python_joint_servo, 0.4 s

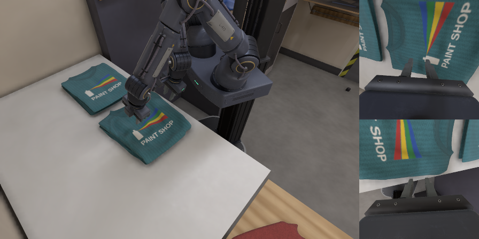R joints -45 61 11 100 -47 57 65, 329 79 100, 14 -29 -95, 41 -85 32, 30. L joints -18 47 -31 100 37 34 -9, 511 165 99, 14 -29 -95, -41 85 -32, 32. Torso joints 571. Base. Camera 551 779 756, -24 -61 -75, -93 36 0
right.servo_j([-0.787, 1.066, 0.195, 1.751, -0.822, 1.003, 1.136])
right.gripper.move(0.030)
left.servo_j([-0.321, 0.826, -0.549, 1.743, 0.652, 0.601, -0.160])
left.gripper.move(0.032)
torso.move(0.571)
base.move(0.000, 0.000, 0.000)

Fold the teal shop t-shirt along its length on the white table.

right.servo_j([-0.654, 0.979, 0.191, 1.864, -0.842, 0.872, 1.067])
left.servo_j([-0.449, 0.981, -0.646, 1.534, 0.577, 0.720, 0.065])
